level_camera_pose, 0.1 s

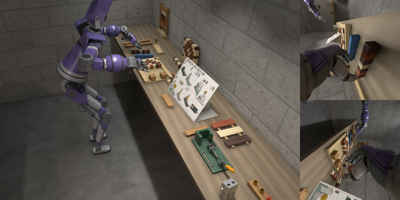R -26 941 1660, 74 62 26, -34 0 94, 44, tips 15 17 125, 24 76 125, 6 76 125, -10 40 66. L -93 1071 2343, 79 60 11, -13 -1 99, 49, tips 15 -15 125, 24 -79 125, 7 -79 126, -10 -40 66. Base. Camera 1966, 0 59 81, 100 0 0
R493735665574562526466500594044t500500500i500500500m500500500r500500500 L477768836579560511487499599049t500500500i500500500m500500500r500500500 B500500500

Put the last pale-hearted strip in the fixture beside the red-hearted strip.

Ri500499500r500500499 L477771835579560509488500599041t500495500i500505500m500506500
